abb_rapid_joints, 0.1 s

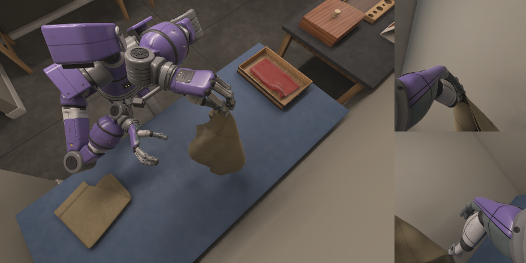R joints 82 38 -55 143 -9 -97 136, 517 -78 393, 82 55 -18, 58 -79 20, 79, tips 15 0 124, 21 94 125, 4 94 125, -13 94 121. L joints 155 12 -90 72 38 -96 72, 636 89 644, 65 36 -67, -58 -33 -74, 0, tips 11 -50 120, 22 -56 125, 3 -60 127, -13 -52 122. Torso joints 431. Base. Camera 779 -96 1059, -31 23 -92, 64 77 -3
T_ROB_R: MoveAbsJ [81.9,37.8,-55.0,142.8,-9.3,-96.9,136.3], vmax, fine, tool0;
T_ROB_R: g_MoveTo 78.8;
T_ROB_R: Set_thumb [14.6,0.0,124.1];
T_ROB_R: Set_index [20.6,93.5,125.2];
T_ROB_R: Set_middle [4.1,93.9,124.8];
T_ROB_R: Set_ring [-12.9,94.2,121.1];
T_ROB_L: MoveAbsJ [154.6,12.1,-89.8,71.7,37.7,-95.8,71.9], vmax, fine, tool0;
T_ROB_L: g_MoveTo 0.0;
T_ROB_L: Set_thumb [10.9,-49.8,120.1];
T_ROB_L: Set_index [22.3,-56.1,125.2];
T_ROB_L: Set_middle [3.4,-60.3,126.8];
T_ROB_L: Set_ring [-12.6,-51.6,121.9];
Set_torso [430.9];
Set_base [0.0,0.0,0.0];

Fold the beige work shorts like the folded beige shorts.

T_ROB_R: MoveAbsJ [81.7,38.3,-54.7,142.9,-9.0,-96.6,136.5], vmax, fine, tool0;
T_ROB_R: Set_thumb [14.6,-0.1,124.2];
T_ROB_R: Set_index [20.6,93.7,125.2];
T_ROB_R: Set_middle [4.1,94.1,124.8];
T_ROB_R: Set_ring [-12.8,94.4,121.1];
T_ROB_L: MoveAbsJ [154.6,11.6,-89.8,71.3,37.6,-95.9,71.8], vmax, fine, tool0;
T_ROB_L: g_MoveTo 0.5;
T_ROB_L: Set_thumb [19.8,-75.0,105.2];
T_ROB_L: Set_index [19.9,-35.5,115.1];
T_ROB_L: Set_middle [4.6,-45.8,119.6];
T_ROB_L: Set_ring [-12.5,-51.2,121.8];
Set_base [-0.1,7.5,0.0];
